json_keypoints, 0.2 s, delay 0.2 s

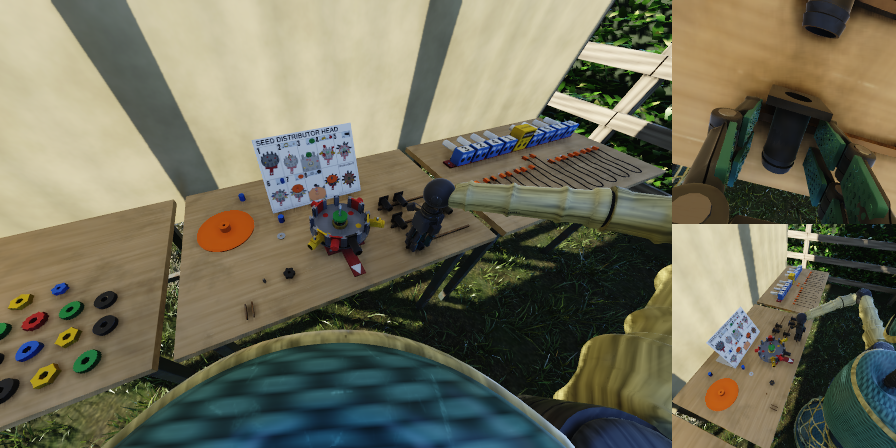R 614 -340 833, 0 0 -100, 31 -95 0, 50. Base. Head -4 48. Camera 129 -6 1492, 67 -4 -74, -6 -100 0
{"arm": {"points": [614.5, -339.7, 953.4, 603.2, -306.6, 833.3, 625.2, -373.5, 833.5]}, "base": [0.0, 0.0, 0.000], "head": [-0.064, 0.838]}

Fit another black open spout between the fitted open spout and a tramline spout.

{"arm": {"points": [614.7, -340.3, 954.0, 608.6, -322.9, 833.9, 620.3, -358.4, 834.0]}}
